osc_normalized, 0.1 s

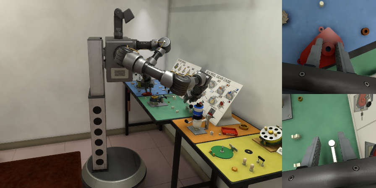R 540 -177 68, -9 66 -74, 99 13 0, 34. L 320 186 27, 19 41 -89, 90 -43 0, 26. Base. Camera -48 -1564 642, 16 93 -34, 99 -16 2

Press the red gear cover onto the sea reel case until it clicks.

[0.000, 0.000, 0.000, 0.000, 0.000, 0.000, 0.37, 0.000, -0.006, 0.044, 0.000, 0.000, 0.000, 1.00, 0.000, 0.000, 0.000]
